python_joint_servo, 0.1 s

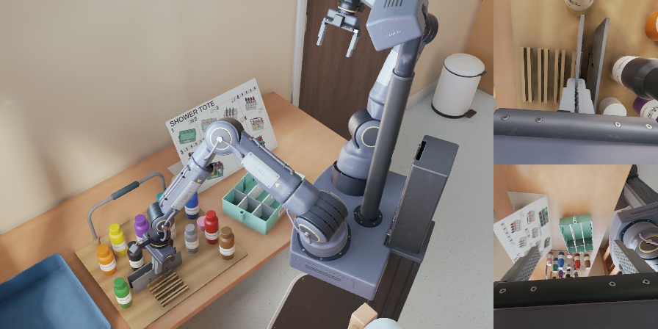R joints -27 -10 -59 81 -4 101 -112, 279 -443 471, 8 38 -92, -98 21 0, 110. L joints -13 67 -57 89 44 32 19, 510 393 66, 8 18 -98, 93 -37 0, 3. Torso joints 592. Base. Camera -168 1067 1412, 33 -63 -70, -89 -46 0
right.servo_j([-0.468, -0.172, -1.036, 1.419, -0.076, 1.761, -1.957])
right.gripper.move(0.110)
left.servo_j([-0.227, 1.167, -0.995, 1.556, 0.763, 0.563, 0.334])
left.gripper.move(0.003)
torso.move(0.592)
base.move(0.000, 0.000, 0.000)

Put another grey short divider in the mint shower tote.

right.servo_j([-0.468, -0.173, -1.036, 1.420, -0.077, 1.760, -1.957])
left.servo_j([-0.266, 1.125, -1.032, 1.575, 0.735, 0.602, 0.347])
left.gripper.move(0.000)
